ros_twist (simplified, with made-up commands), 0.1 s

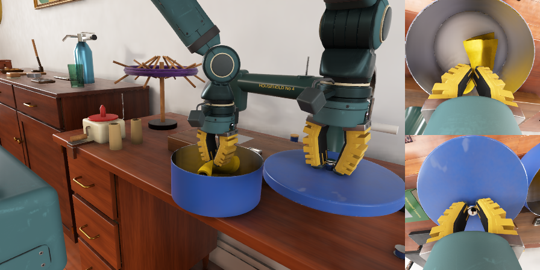R 517 -339 142, 0 0 -100, 0 100 0, 14. L 526 -109 81, 0 0 -100, -3 100 0, 2. Camera 90 -449 299, 72 63 -29, 66 -75 2

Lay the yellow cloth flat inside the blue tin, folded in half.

right_twist: {linear: {x: 0.000, y: 0.000, z: 0.000}, angular: {x: 0.00, y: 0.00, z: 0.00}}
right_gripper: {position: 0.003}
left_twist: {linear: {x: -0.005, y: -0.071, z: -0.102}, angular: {x: -0.04, y: -0.04, z: 0.22}}
left_gripper: {position: 0.002}
